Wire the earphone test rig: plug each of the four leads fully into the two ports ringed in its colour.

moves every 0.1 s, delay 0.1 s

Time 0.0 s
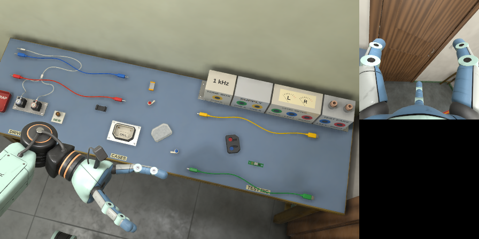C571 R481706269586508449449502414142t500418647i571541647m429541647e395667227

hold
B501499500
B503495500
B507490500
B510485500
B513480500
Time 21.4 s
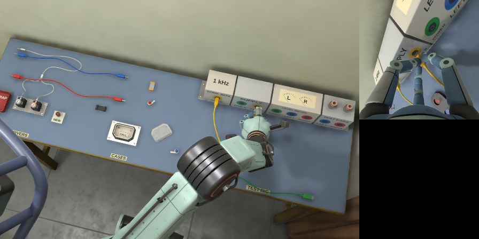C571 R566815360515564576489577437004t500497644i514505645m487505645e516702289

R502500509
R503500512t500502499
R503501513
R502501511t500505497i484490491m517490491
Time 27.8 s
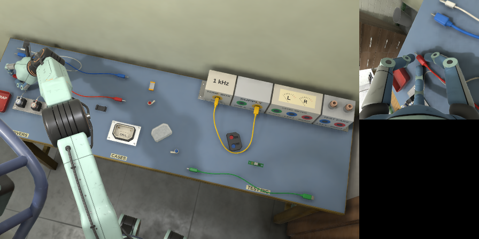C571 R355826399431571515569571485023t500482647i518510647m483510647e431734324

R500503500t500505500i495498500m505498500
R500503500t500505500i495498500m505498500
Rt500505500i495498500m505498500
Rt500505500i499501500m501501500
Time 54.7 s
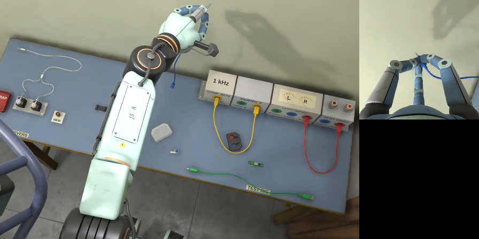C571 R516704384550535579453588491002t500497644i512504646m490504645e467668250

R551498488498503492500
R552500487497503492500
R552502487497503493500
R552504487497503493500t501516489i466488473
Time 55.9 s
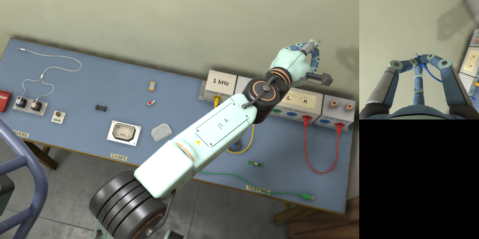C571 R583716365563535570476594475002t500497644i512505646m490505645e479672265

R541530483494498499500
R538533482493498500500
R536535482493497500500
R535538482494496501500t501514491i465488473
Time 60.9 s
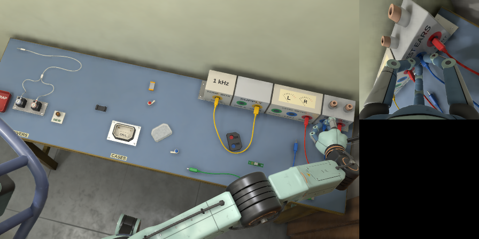C571 R622813350513561578490579440016t500490644i517511646m484509646e543732277

R481469475502512500500i506503500m494503501
R470476470501514501500t500495501i500499501
R461491469498513502500
R457506470496513504500
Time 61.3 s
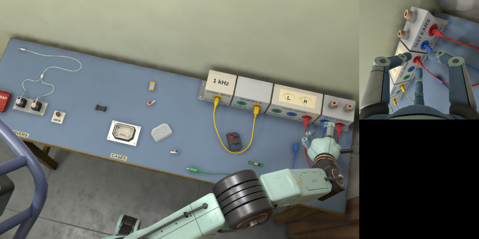C571 R613802339527559576480581445041t500473646i526515646m475514647e533711274

R456515472494512504500
R463524479493510504500
R477533490493507503500
R491535499494505502500
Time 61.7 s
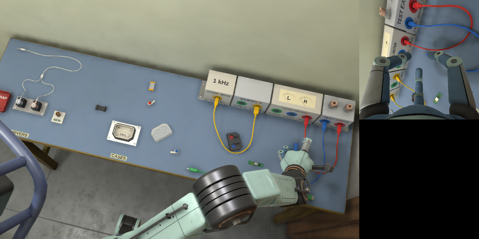C571 R597809328536566566466575443040t500473646i525514647m475514647e523698274

R499529504496503501500
R501518504497501500500
R500507502
hold
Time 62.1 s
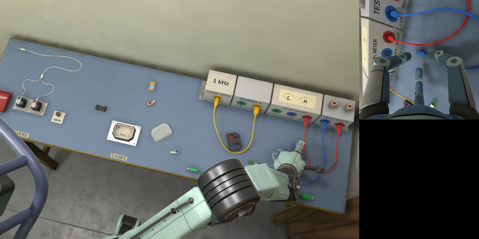C571 R596820329538570561464571440040t500473646i525514647m475514647e525703278

hold
R501500500
hold
R501499499
R502498499500499500500
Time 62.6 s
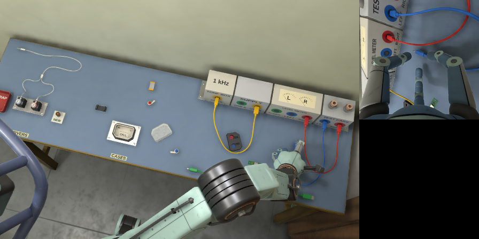C571 R596820329538570561464571440040t500473646i525514647m475514647e526704278

R502498500500498500500
R502499500500498501500
R502498499500498501500
hold
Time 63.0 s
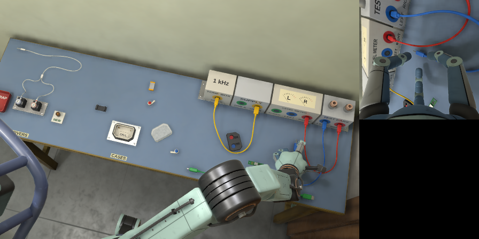C571 R597819329536570561465571439040t500473646i525514647m475514647e526704277

R501500500500499500500
R501501501
hold
hold
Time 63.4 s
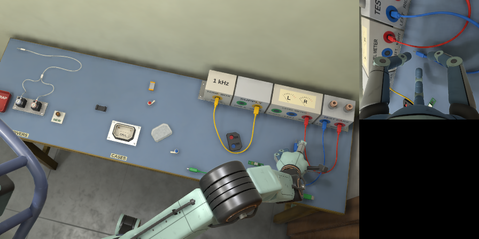C571 R597819328535571562465571439040t500473646i525514647m475514647e526704277

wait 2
R499501500
R498501499500501500500
R498501499500502500500
R499500500500502500500
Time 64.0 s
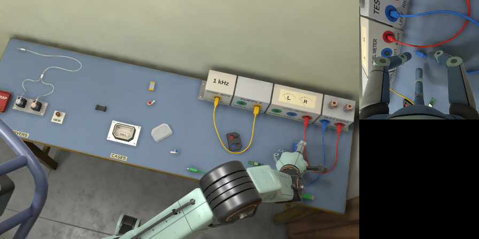C571 R597820328535570561465571439040t500473646i525514647m475514647e526704277

R499500501500502500500
R499501501500502500500
hold
R500501500
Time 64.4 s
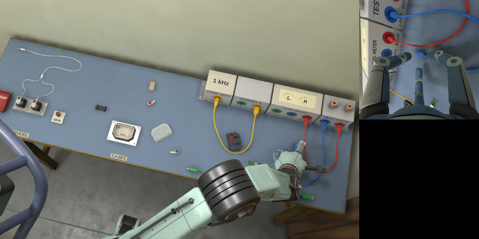C571 R596820329537570560463571440040t500473646i525514647m475514647e526704277

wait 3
R500501501
R500501503500499500500
R500501504500498500500
R499502504500498500500
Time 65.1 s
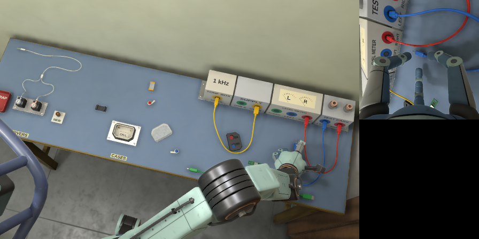C571 R596820329537570561463571440040t500473646i525514647m475514647e526704278

R500503504
R500503503500499500500
R501503502
R501503501500499500500
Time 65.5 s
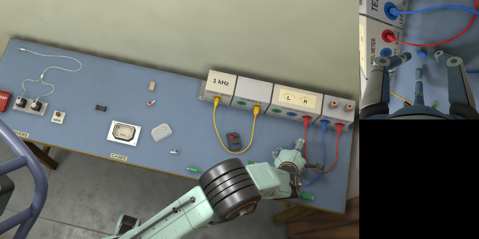C571 R596821331536570561465571439040t500473646i525514647m475514647e526705279

hold
hold
hold
R500498499
R500496497
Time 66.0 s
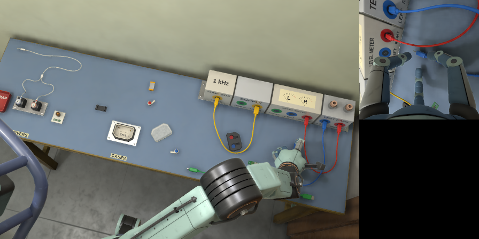C571 R596822331535570562465571439040t500473646i525514647m475514647e527706279

R500494495
R500493495
R501494495
R501495496499499500500
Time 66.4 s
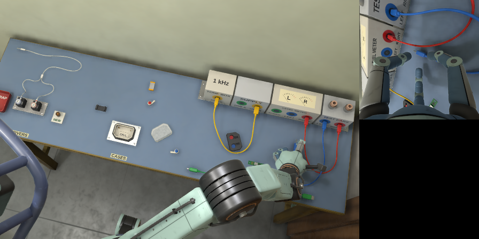C571 R596820329535570562465571439040t500473646i525514647m475514647e526704277

R501498498
R501502500
hold
hold
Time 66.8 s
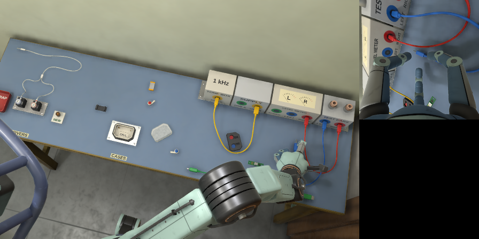C571 R597819328534571561466570438040t500473646i525514647m475514647e526704277

hold
R503503505t500504501i495498500m505498500
R505508510501500500500
R506510512t500505500i495498500m505497500
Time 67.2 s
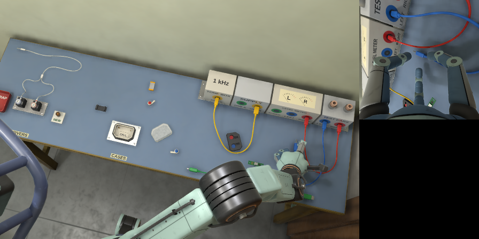C571 R597820329534571561466570438038t500473646i524514647m476513647e527704277

R506510511t500506500i495497500m505497500
R505510509t500506500i495497500m505497500
R503510506t500506500i495497500m505497500
R502506503t500506500i495497500m505497500
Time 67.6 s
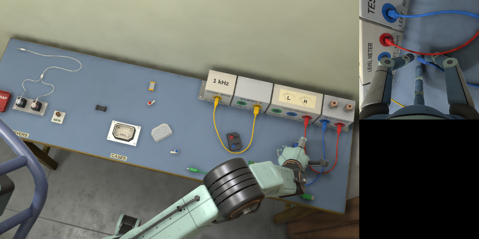C571 R600824334534571562466571438024t500480647i518511647m482510647e529710280

R501504501t500506500i495497500m505497500
R500503500t500506500i495497500m505497500
Rt500506500i499500500m501500500
R500502500t500506499m501501499
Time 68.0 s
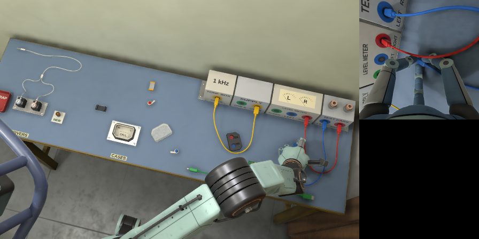C571 R600826335534570562466571439012t500488647i513507647m487506647e530711280

R500502501t500506499
Rt500505498i492497497m509497497
Rt500513492i480490488m520490488
Rt500520485i470484478m530484478
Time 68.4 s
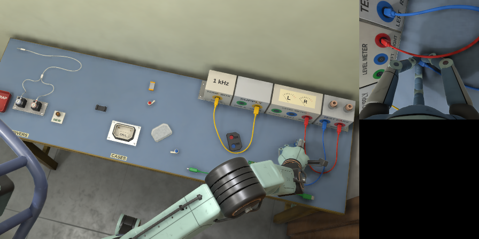C571 R600826335535570562466571439007t500493647i513506647m488506647e530711281

Rt500522484i469484475m531484475
R500501500500500500500i470485477
R500501499t500519487i471486478m532486476
R500499499i471487478m532486475
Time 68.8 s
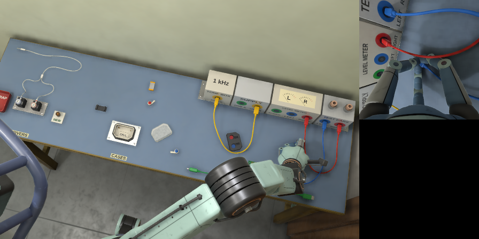C571 R600826335535570562466571439002t500496644i510503645m488503646e530712281

R498495500500500500500
R492487501501499500500
R486478502502498499500
R484470504503496498500
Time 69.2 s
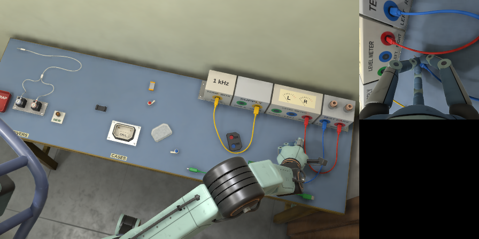C571 R598822335534569563467572439002t500496644i510504645m488503646e529709280

R485467509503495498500
R490473517504494498500
R494485524504493498500
R500504526504493498500t500518488m533487474
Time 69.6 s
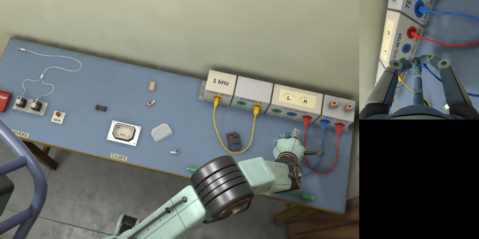C571 R592810341531565570474576441002t500496644i510504645m488503646e522701279

R504516523503495499500
R504516518502496500500
R503511512
R501505505501499500500
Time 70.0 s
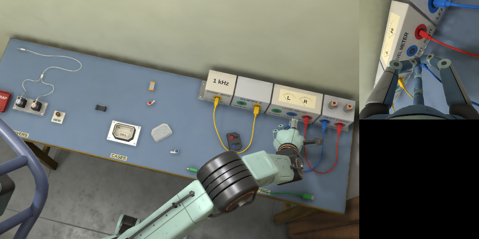C571 R593815350527562574479579442002t500496644i510504645m488504646e526707283

hold
R500500499
Rt499517489i470487477m534487474
R501500501
R502500503
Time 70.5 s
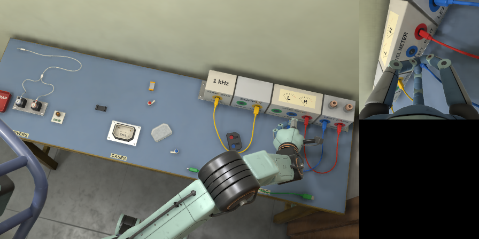C571 R593816351526561574479579442002t500496644i510504645m488504646e527709283

R503500504
R503499504500501500500
R503499505
R502500506t499516489i470487477m535488473
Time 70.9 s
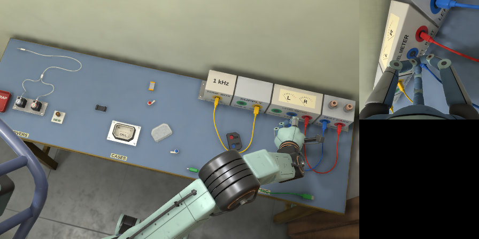C571 R595816352527561574479579442002t500496644i510504645m488504646e527710284

R502500507
R502500509
R502501510
R503501512t499515491m534487474
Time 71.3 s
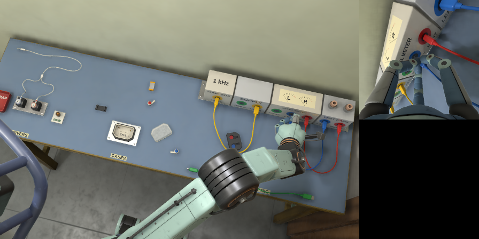C571 R595815355527562574479579442001t500497644i510504645m488504646e527711285

R503501512
R504502514
R504502515t500517488i471484477m531483476
R503503512
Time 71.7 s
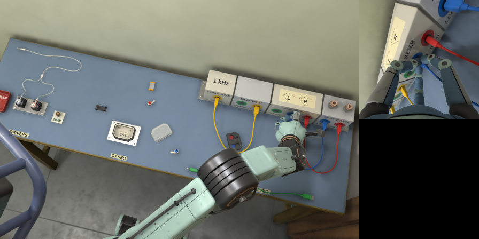C571 R596815357527562574479579442001t500498643i510506645m488506646e527712286

hold
hold
R501502505t500510493i482489488m520489487
R499501500t500502499i496498498m504498498
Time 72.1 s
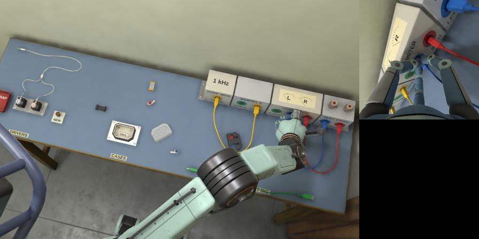C571 R596815358527562574479579442001t500499643i510506645m488506646e527712287

R499500499t500498500i501501500m499501500
R499497499t500497500i502502500m497502500
R498489496499503501500t500489501i506504500m494504500
R498480491498507503500t500477503i515509500m485509500
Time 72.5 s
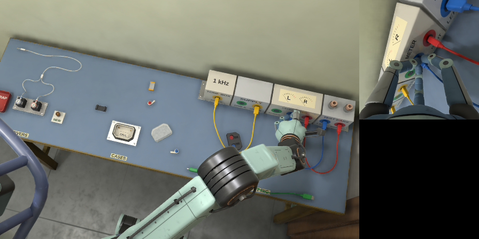C571 R595815357527561574479579442006t500497643i513507646m486507647e526711286

R497474486496512505500t500479503i513508500m489507500
R497474482495516506500t500486502i507505501m494504500
R497480478495517506500t500494501i501501500
R498486474495517506500
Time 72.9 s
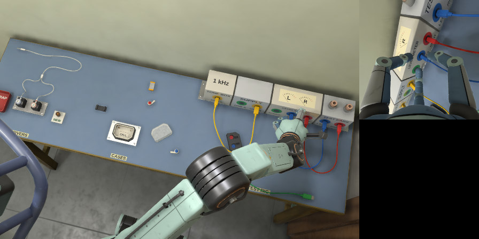C571 R594805351534567566464574443039t500475646i525514646m475514646e519700283

R498492472495517506500
R498496471495518505500
R498498472495519505500
R498500472495518504500
